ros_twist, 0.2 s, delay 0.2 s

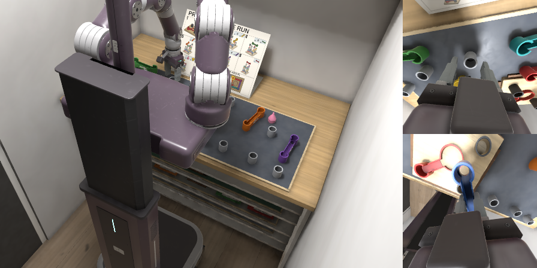R 285 -79 120, -1 -1 -100, 61 -79 0, 20. L 526 190 67, 0 0 -100, -34 -94 0, 56. Base. Camera -679 -491 1111, 64 27 -72, 45 -89 6

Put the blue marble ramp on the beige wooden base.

right_twist: {linear: {x: -0.018, y: 0.093, z: 0.015}, angular: {x: 0.00, y: 0.02, z: 1.21}}
right_gripper: {position: 0.000}
left_twist: {linear: {x: 0.000, y: 0.000, z: 0.000}, angular: {x: 0.00, y: 0.00, z: 0.00}}
left_gripper: {position: 0.056}
cmd_vel: {linear: {x: 0.000, y: 0.000}, angular: {z: 0.00}}
